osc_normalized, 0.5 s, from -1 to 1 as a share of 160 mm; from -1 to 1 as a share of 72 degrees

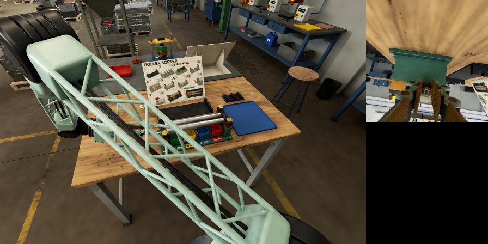R 672 235 98, 0 -94 -34, 100 1 -1, 19. Base. Head -15 45. Camera 58 189 738, 68 -18 -71, -26 -97 0

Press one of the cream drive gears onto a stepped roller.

[0.000, -0.069, -0.001, 0.000, 0.000, 0.000, 1.00, 0.000, 0.000, 0.000, 0.000, 0.000]
